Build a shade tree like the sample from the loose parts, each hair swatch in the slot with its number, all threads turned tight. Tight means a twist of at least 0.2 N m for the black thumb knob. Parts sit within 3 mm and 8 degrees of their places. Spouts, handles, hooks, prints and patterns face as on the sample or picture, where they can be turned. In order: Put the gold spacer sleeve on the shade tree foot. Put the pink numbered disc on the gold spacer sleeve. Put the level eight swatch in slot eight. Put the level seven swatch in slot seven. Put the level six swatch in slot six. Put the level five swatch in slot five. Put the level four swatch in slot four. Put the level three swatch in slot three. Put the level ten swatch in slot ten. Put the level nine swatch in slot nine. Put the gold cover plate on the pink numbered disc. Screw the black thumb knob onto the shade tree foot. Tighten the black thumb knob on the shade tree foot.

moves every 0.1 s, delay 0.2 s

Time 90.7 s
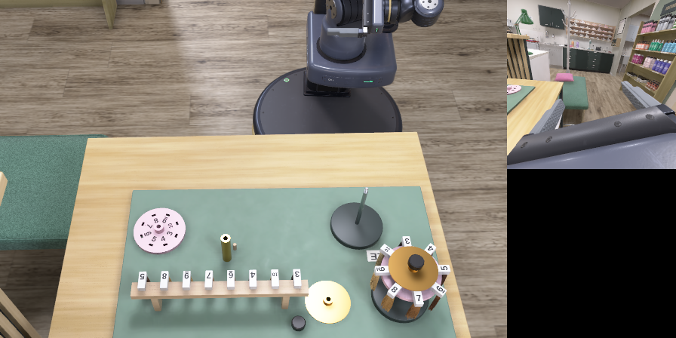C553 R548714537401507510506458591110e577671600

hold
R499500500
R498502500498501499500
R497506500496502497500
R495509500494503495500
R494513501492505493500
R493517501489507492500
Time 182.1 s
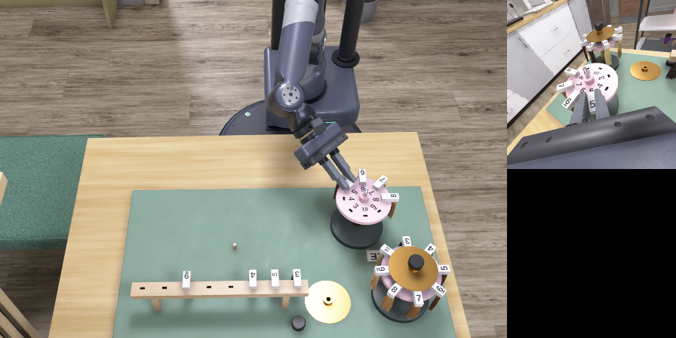C553 R555748429555549432422500437014e535674540

R505500504500516500500
R504500503501513500500
R502500503501508500500
hold
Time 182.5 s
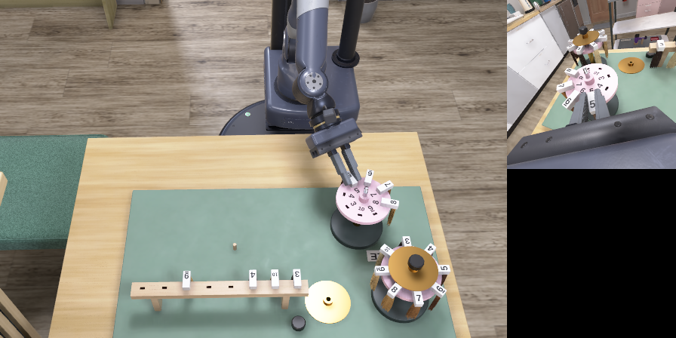C553 R557748431536549421409499459014e538672548

hold
hold
R499499501500500500500
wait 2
R500500501
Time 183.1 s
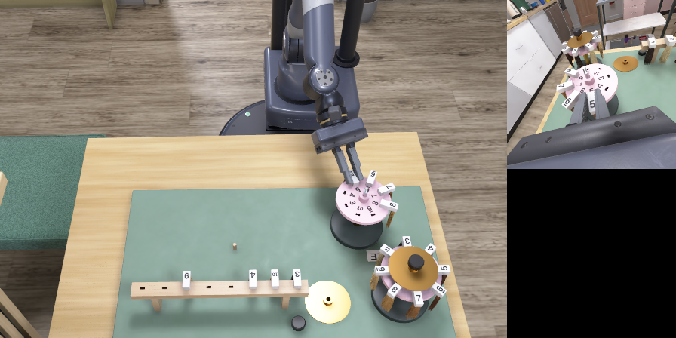C553 R558748431531550419407500464014e538672549

R500500501500500500510
hold
hold
R499499500
hold
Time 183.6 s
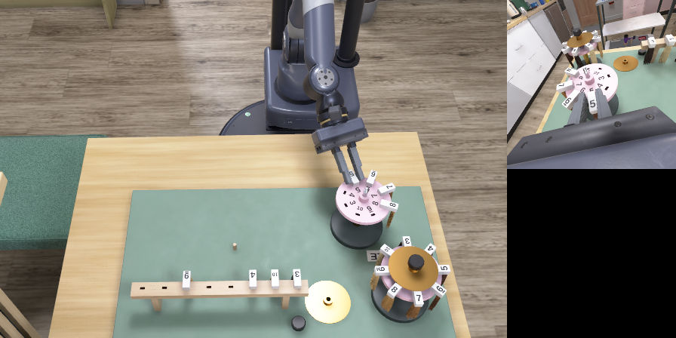C553 R558748431531550419407500464024e538672549

hold
R499495503500499500500
R497490506500499500506
R492487503500501500500
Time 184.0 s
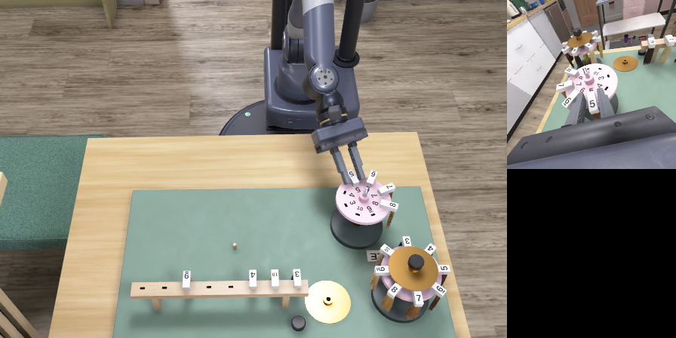C553 R558748431531550419407500464024e538672549

R486488496501502500500
R477493483501504500500
R470498472501506500500
R465502465501507500500
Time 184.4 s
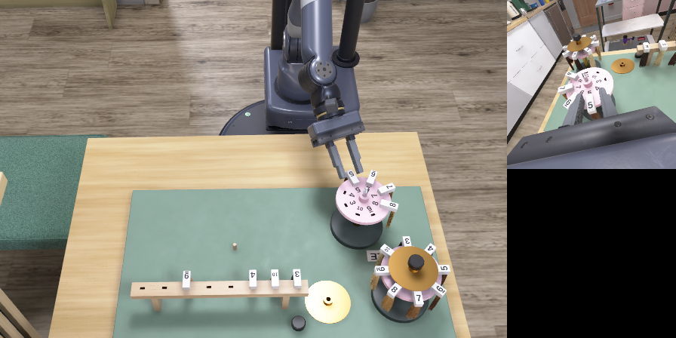C553 R554743432531550419406500465030e538672552

R463503463501507501500
R462504462501507501500
R462504462501507500500
R463503462501508500500
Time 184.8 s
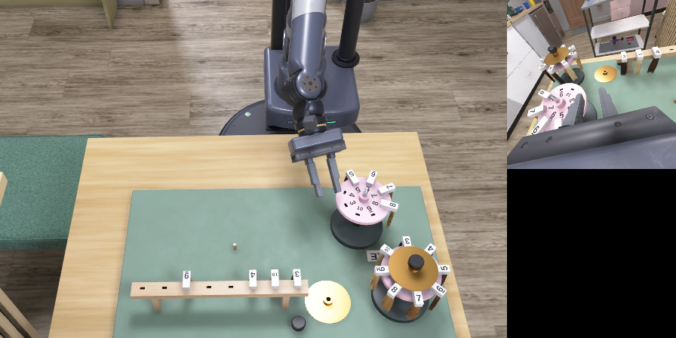C553 R538744415521552417403500475030e534675536

R463503462501508500500
R463503462500507500500
R463504462500507501500
R464504464501507501500
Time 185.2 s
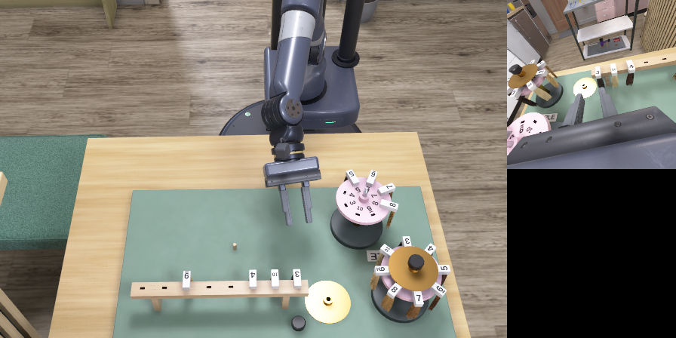C553 R521746398512554417401500486030e529682521

R466505466501507500500
R474507474500505500500
R484509484500504500500
R492507493
